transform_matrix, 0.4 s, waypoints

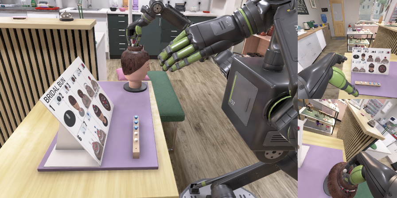R 491 -477 1025, 7 12 -99, 89 -46 1, 5, tips 16 33 124, 16 61 125, 6 45 63, -10 43 56, -22 42 51. L 357 148 1140, 30 -52 -80, -92 -37 -10, 96, tips 15 12 123, 21 -106 124, 4 -106 125, -13 -107 122, -28 -104 102. Base. Camera 471 631 1285, -6 -88 -47, -100 5 3
right matrix: 0.458 0.886 0.072 0.491 0.877 -0.463 0.124 -0.477 0.143 0.006 -0.990 1.025; gripper: 0.005; thumb: 0.016 0.033 0.124; index: 0.016 0.061 0.125; middle: 0.006 0.045 0.063; ring: -0.010 0.043 0.056; little: -0.022 0.042 0.051
left matrix: 0.242 -0.922 0.303 0.357 -0.765 -0.373 -0.525 0.148 0.597 -0.105 -0.796 1.140; gripper: 0.096; thumb: 0.015 0.012 0.123; index: 0.021 -0.106 0.124; middle: 0.004 -0.106 0.125; ring: -0.013 -0.107 0.122; little: -0.028 -0.104 0.102
base: 0.000 0.000 0.000

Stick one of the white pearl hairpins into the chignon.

right matrix: 0.458 0.886 0.072 0.491 0.877 -0.464 0.129 -0.476 0.148 0.004 -0.989 1.028; gripper: 0.011; thumb: 0.016 0.028 0.125; index: 0.016 0.062 0.125; middle: 0.006 0.044 0.064; little: -0.021 0.041 0.051
left matrix: 0.242 -0.922 0.303 0.357 -0.765 -0.373 -0.525 0.147 0.597 -0.105 -0.796 1.140
